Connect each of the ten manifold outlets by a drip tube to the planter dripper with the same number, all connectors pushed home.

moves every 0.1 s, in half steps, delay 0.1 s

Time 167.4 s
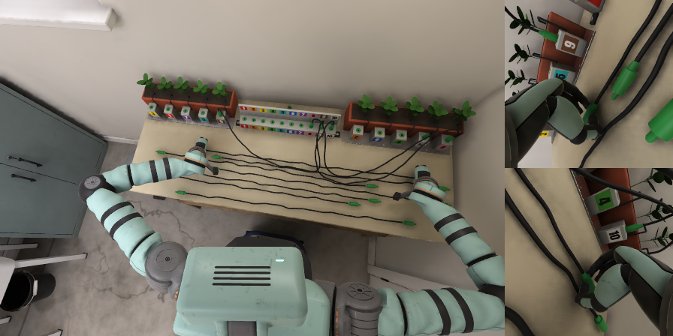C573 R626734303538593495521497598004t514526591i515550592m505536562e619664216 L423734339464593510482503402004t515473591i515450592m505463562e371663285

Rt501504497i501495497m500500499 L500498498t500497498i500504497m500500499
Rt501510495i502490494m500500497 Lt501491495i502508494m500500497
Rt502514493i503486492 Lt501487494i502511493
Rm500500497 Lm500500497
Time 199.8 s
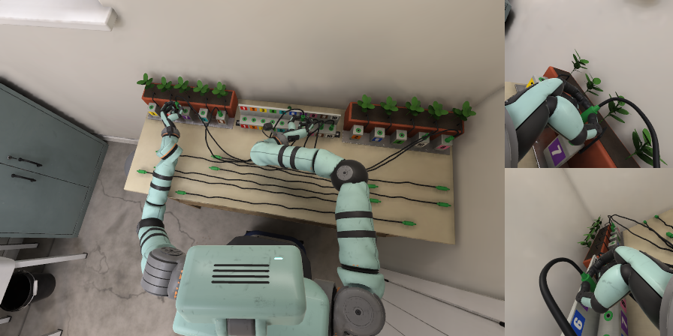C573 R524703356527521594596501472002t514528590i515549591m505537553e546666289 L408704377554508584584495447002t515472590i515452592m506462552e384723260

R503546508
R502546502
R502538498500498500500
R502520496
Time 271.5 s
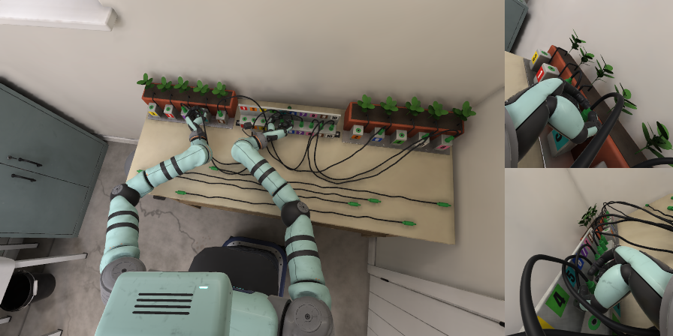C573 R507715361531524592595503468011t514522591i514555592m506537562e512702270 L428712375545510589589491456000t517470589i516456590m506463555e371699286

L498524500i502512492m500499498
Rt501501500 L496520496t500486493m500499499
R500500500 L497510494t499491496i501506496m500500501
R500498498 L499498492t498500499i499496500m500501506
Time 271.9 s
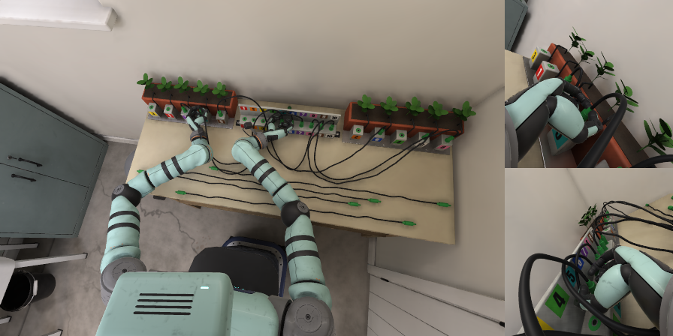C573 R507715361531524592595502468010t514523591i514555592m506537562e512702270 L429713376545511589589491456000t517469589i517457590m505463553e371699286

R498496496t500501499 L499494492t497506502i498489502
L499492492t498507502i498488502
L499490492t498507501i498489501m500500502
Li499492501m500500504
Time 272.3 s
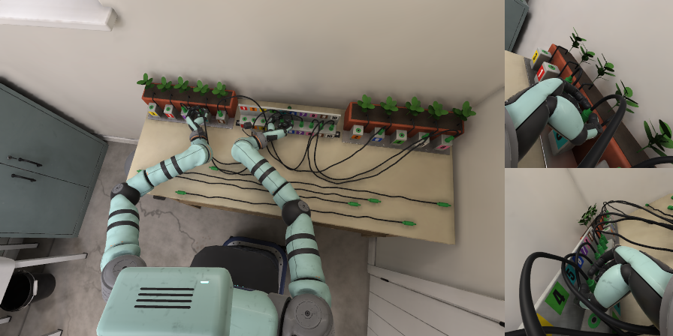C573 R506715361531524592595502468009t515525590i514555592m506537562e513702270 L428712375544512589590491456007t515475591i515447592m505464559e370699286

R503496494t500499500 L500492496t500501499
Li500497500
Rt500499501 Li500499500
L500498498i500501500
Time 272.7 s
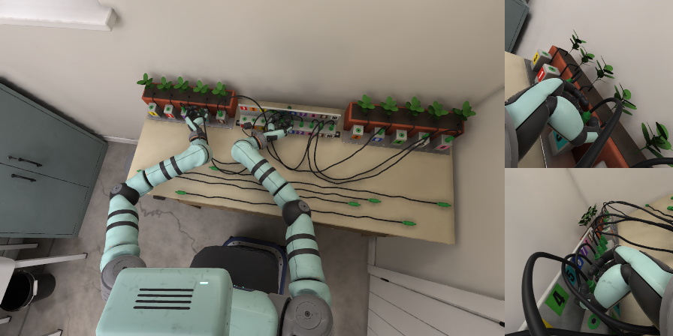C573 R507715361531524592595502468009t515524590i514555592m506537562e514702270 L428711375544511589590491457012t514477590i514441592m505464562e370699286

R500498496t500499501
Li500502500
Li500502499
R500500496 Li500502499
hold
Rt499499500 Li500502500
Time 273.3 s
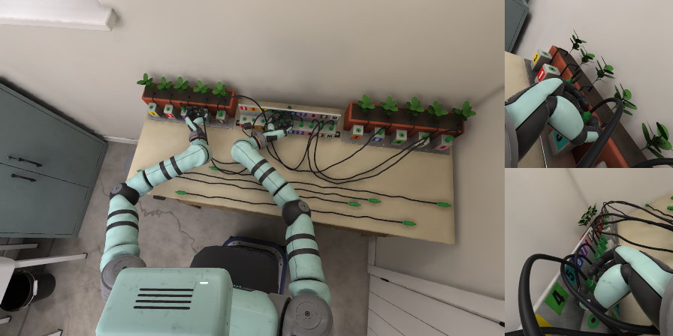C573 R506716361531524592595502468010t515523591i514555592m506537562e513702270 L428711375544511589590491457010t515477590i514444591m505464562e370699286

R502496496
hold
Re492506495
Re481518488
Re474524483
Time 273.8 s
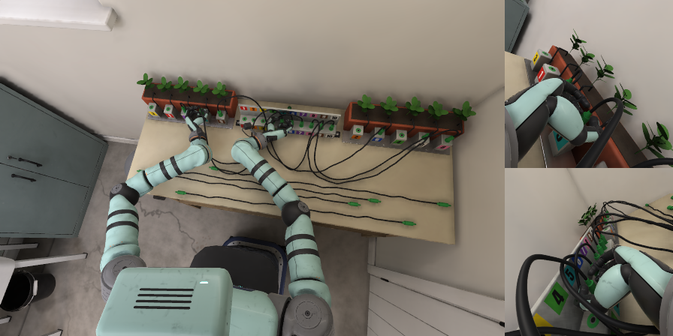C573 R506715361530524592595502468010t514523590i514555592m506537562e513703269 L428711375544511589590491457009t515477590i515445591m506464562e370699286

Re468524481
Re466522481 Li500499500
R499498488 L499496490e496494500
R496496478 L494496481
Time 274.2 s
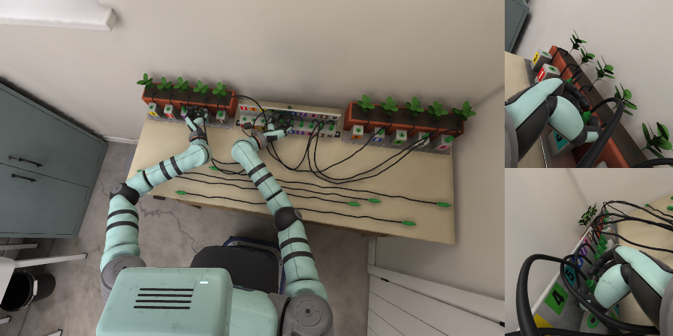C573 R506716360530525592595502468010t514523590i514555592m506537562e506710264 L428711374544511589590491457010t514477590i515445591m506464562e369698286

R493494467e513516489 L489494471i500499501
R490496461e515520487 L484494462
R491494469500498498500 L487494471502508500500
R496492481498496496500 L492494483506518503500i500499500
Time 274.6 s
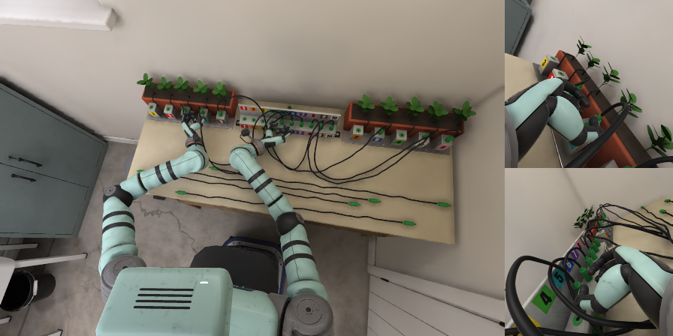C573 R504715353530524592595502469010t514523591i514555592m506537562e509714261 L425710368546511588589491454010t515477590i515444592m506464562e363697283

R501492486495494493500 L491492489510530505500
R506488484495492489500 L489488489511540507500i500500499
R512484479493490485500 L487484487513546509500
R516478476492486483500e544516486 L485480484513548511500
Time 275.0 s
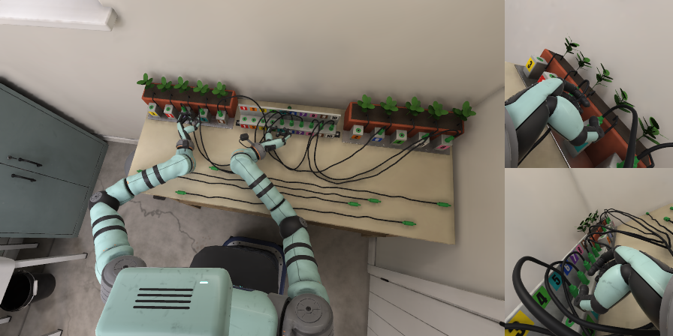C573 R505713350526526593597493475010t514523591i514555592m506537562e513718258 L423709365568507573573500431010t514477590i515444591m506464562e352693277

R527474475492482481500e567510489 L484476480513550515500
R539470472490480479500e584504488 L484470478514550517500
R552466467488478475500e593502479 L484468476512550521500
R564462464487476471500e600502468 L486464475512548525500
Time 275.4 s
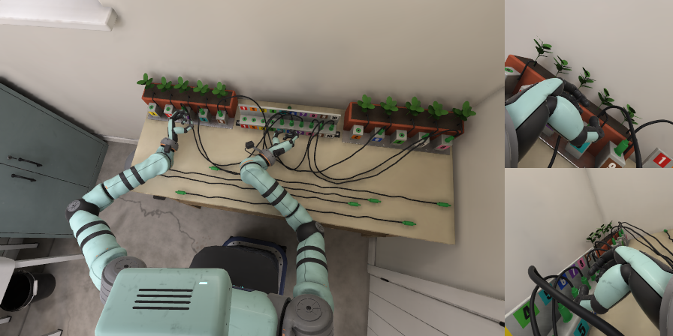C573 R512707344516530594597476491010t514523591i514555592m506537562e531720253 L420703360589512544542515410010t514477590i515444591m506464562e342686269

R576460459485474468500e613494457 L489462471509544527500
R589460455485474468500e624480446 L493464469507538531500
R599462452483474466500e633460433 L493468469507532533500e499548472
R608466448483474464500e644430422 L495472465505528535500e498522484
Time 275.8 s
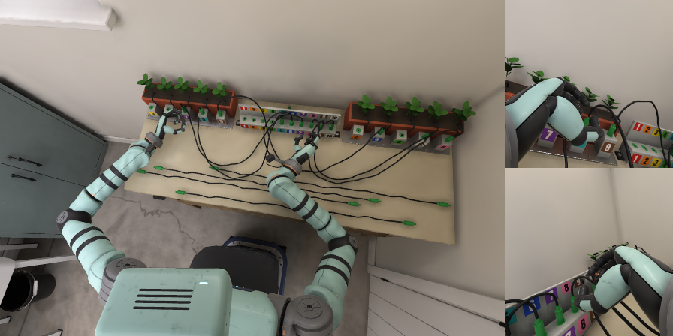C573 R531699335506540592587453515010t514523591i514555592m506537562e558716241 L418697353593532518510526404010t514477590i515444591m506464562e338689262

R614472447483474464500e638410407 L502476464503524534500
R616478447481476466500e617400395 L508480465503520532500
R614484447481480466500e595390389 L512484463501518532500
R614488447483482466500 L514490463499514534500
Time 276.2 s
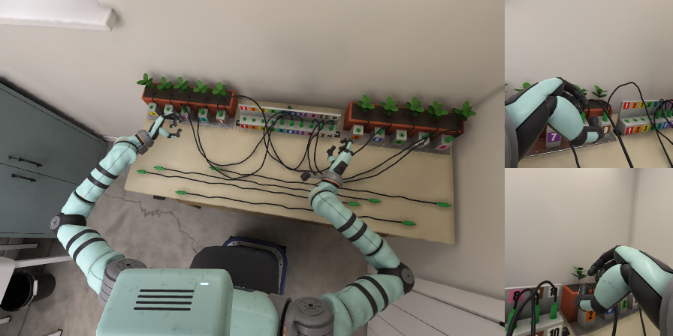C573 R552696325501549587569437535010t514523591i514555592m506537562e580700224 L418694346585552506490527404010t514477590i515444591m506464562e336685262

R614492447483482468500 L515496465499512534500
R614498445481484468500 L517500466499510534500
R612502445481486468500 L519506466499508534500
R610506447481486470500e493384445 L521510466497506534500
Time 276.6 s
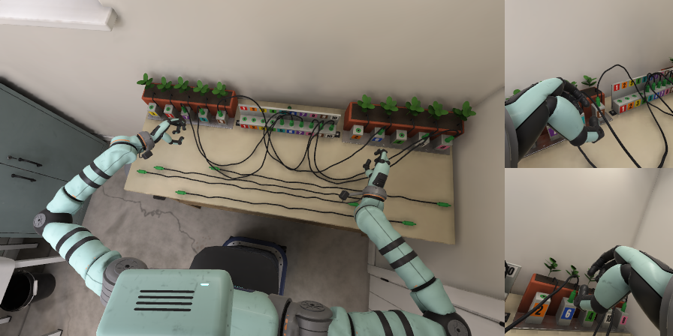C573 R580696311504561579544428554010t514523591i514555592m506537562e592665197 L422696338567574498474521406010t514477590i515444591m506464562e335670264

R597510451481490472500e487406469 L521512468497504530500
R581514458480492476500e488444479 L519512474499504526500
R572516461482492480500e495492471 L518512476499504526500
R585520454480494478500 L523520470497502530500
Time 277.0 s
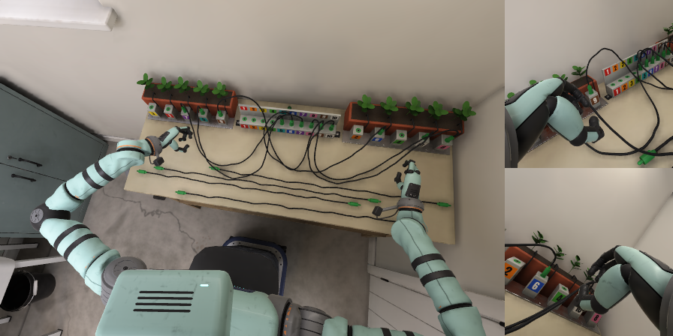C573 R599700302510571570526430567010t514523591i514555592m506537562e589653190 L425699332549587496468514406010t514477590i515444591m506464562e337667267

R600524446476496474500 L529526467498500536500
R602534444471498473500 L534534465500498540500
R598540445466498475500 L536540465502498544500
R591546451460500476500 L535546467503496547500
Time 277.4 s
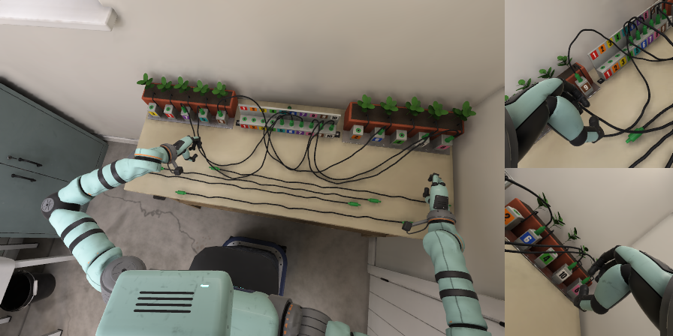C573 R622708290523581554511443581010t514523591i514555592m506537562e589660182 L432708325522598496466503406010t514477590i515444591m506464562e345669277

R583550456458504478500 L535548471505492549500
R557536469463506484500 L524538480506492539500
R528520485475506491500 L513522487508494525500
R511514491480506496500 L505516490506496519500
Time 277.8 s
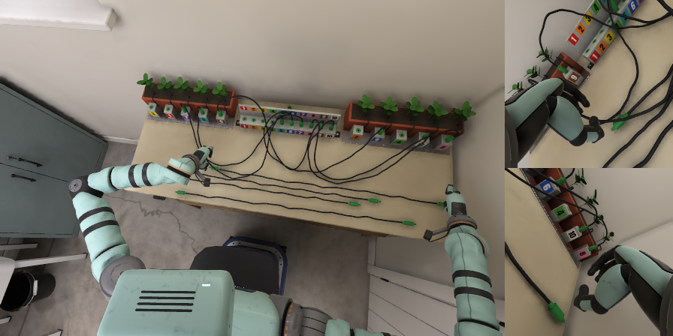C573 R636717283534589531508465593010t514523591i514555592m506537562e590655189 L437716321494600501471499404010t514477590i515444591m506464562e358672288

R511510489480506496500 L503514490504496519500
R516508485480506496500 L507516491504494519500
R517512486478508498500 L509518493508494521500
R517518488472510499500 L509520493512492525500
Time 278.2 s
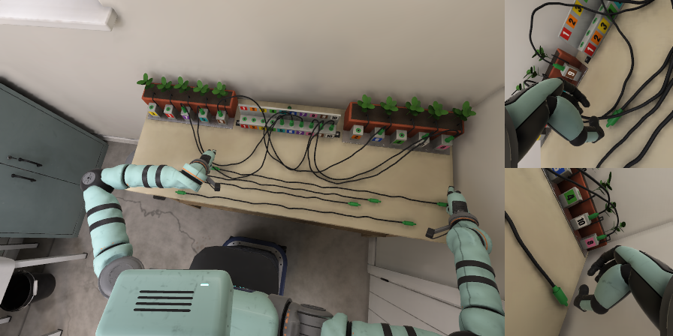C573 R639721281537591516511479597010t514523591i514555592m506537562e590650196 L438721319479598505475500403010t514477590i515444591m506464562e367673293

R513516493470512499500 L507518493512490525500
R504512496476510502500 L505512494508492519500
R500504498486506501500 L500506496507496511500
R496498498494502499500 L496502498504498504500
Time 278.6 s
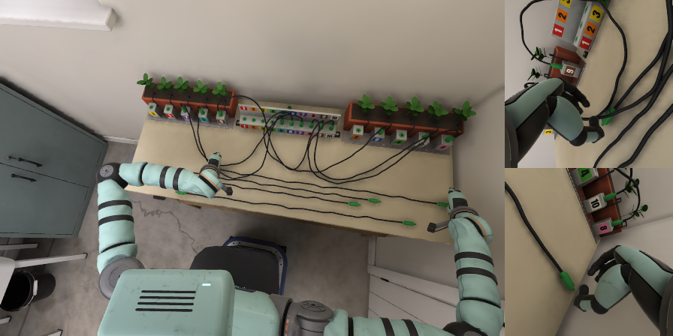C573 R642725280537593497518496598010t514523591i514555592m506537562e591655198 L440724319465593510480503402010t514477590i515444591m506464562e376673297

hold
hold
hold
hold
R498496500
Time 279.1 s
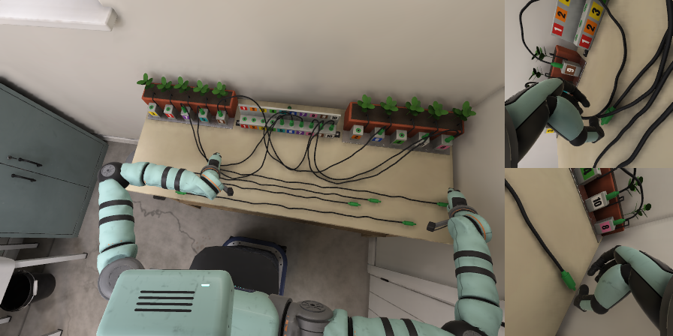C573 R641724280538593496518497598010t514523591i514555592m506537562e591655198 L439724319464593510481503402010t514477590i515444591m506464562e376673297

R496494502e499498506
L496498498
hold
hold
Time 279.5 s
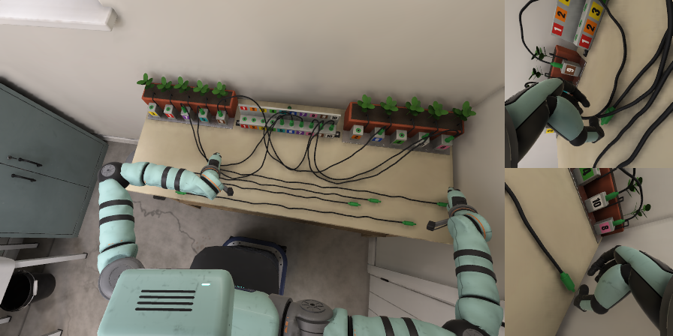C573 R641724280538593496518497598010t514523591i514555592m506537562e591654199 L439724319464593510481503402010t514477590i515444591m506464562e376673297

hold
R496506498 L498496522500504502500
R496514498 L497500546500508502500
R496516498 L497510552500506500500
R496514498 L495518546
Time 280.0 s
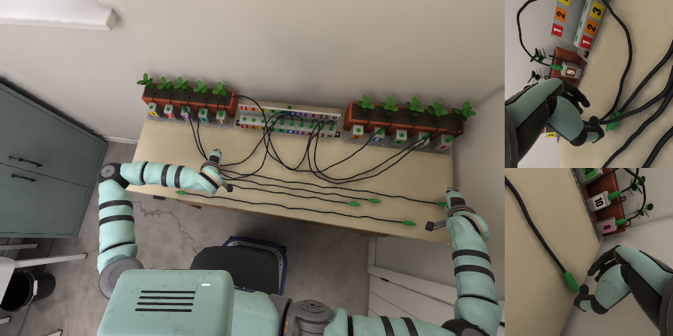C573 R641727280537593496518497598010t514523591i514555592m506537562e591656199 L439725325463592511478503403010t514477590i515444591m506464562e375675296

R496514498 L497520526
R496512498 L496522500
R498510498 L493512471
R498508498 L491502449
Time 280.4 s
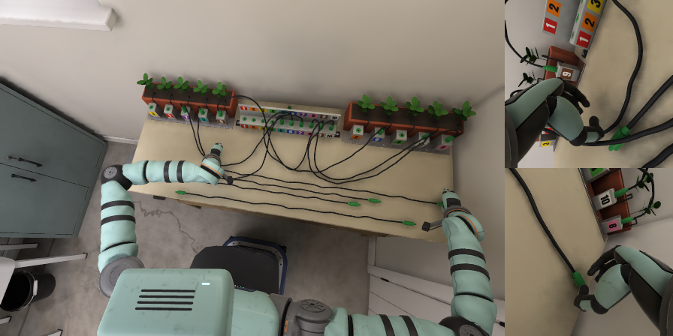C573 R641731280538593496518497598010t514523591i514555592m506537562e591658199 L439730329464592511477503403010t514477590i515444591m506464562e374678295

R496506500 L492498443
R496506500 L495500447
R498504498 L501506468500500500500
R498502498 L507510487
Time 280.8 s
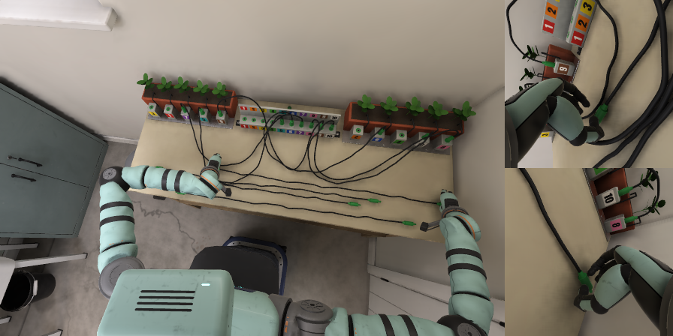C573 R641733280537593496518497598010t514523591i514555592m506537562e591660200 L438730318464593512477503403010t515477590i515444591m506464562e374679295

L504510498
R498498498 L500508502
L498504500
R496498498 L498502498
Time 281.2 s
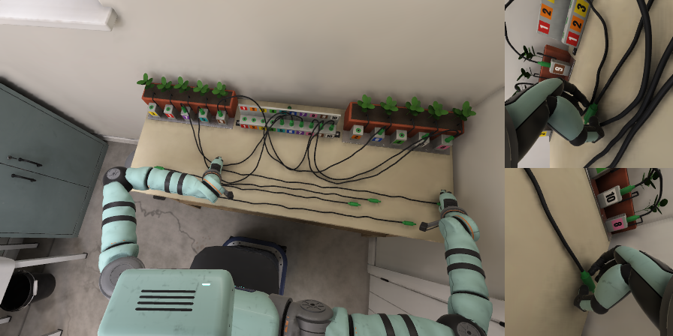C573 R641734280537593496518497598010t514523591i514555592m506537562e591661200 L439733318464592512477503403010t515477590i515444591m506464562e375680295

hold
hold
Rt501500500
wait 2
R500496500t501503500i501497500 L498498500t500498500i500502500
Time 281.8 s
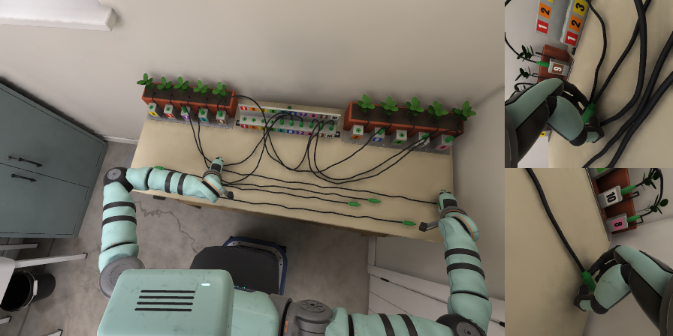C573 R641734280537593496518497598010t514523590i514555592m506537562e591661200 L439733318464592512477503403010t514477590i515444591m506464562e375681295

Rt501505500i501495500 L498500502500500498500t500495500i500505500
hold
Rt500503500i500495500 Li500505500
Rt500499500i500499500 L498500500i500505500
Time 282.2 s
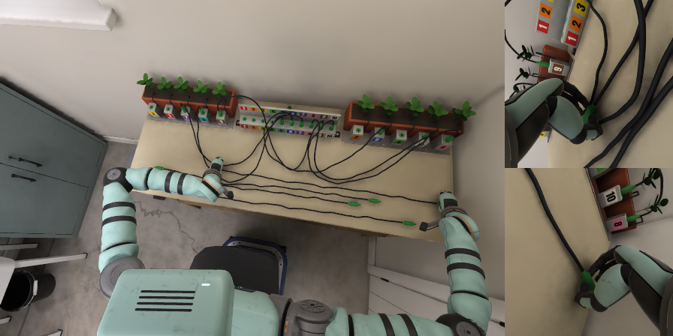C573 R641734280538593496518497598004t515527591i515551592m506537562e592661200 L439733318465593512477504403004t514473590i515447592m506464562e375681295

Rt500502498i501495497
Rt501508496i502491495m500500497 Lt500501499i500502499
R498496500502502502500t501512494i502488493 L496500498t501495497i502507496m500500498
R496490500506502505500t501508497i501493497 L496494498499508494500t502489494i503512493m500500497
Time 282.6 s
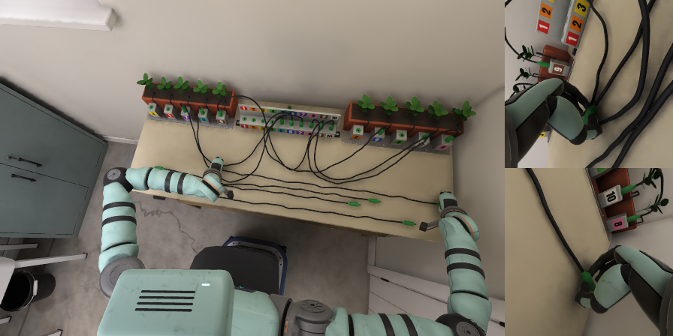C573 R641734280537593496519496598003t515527589i516549591m506537560e592661200 L439733319465593512477504403003t514473590i515450591m506464562e375681295

R496482498511502509500t500505498i500495498m500500497 L496488498497516488500t502487494i503513493
R496474498519504512500i501495498 L496480498498524480500i501513493m500500497
R496470498524506516500m500500497 L496472500497532474500m500500497
R492464501526508519500m500500497 L498464502497534468500t502487493
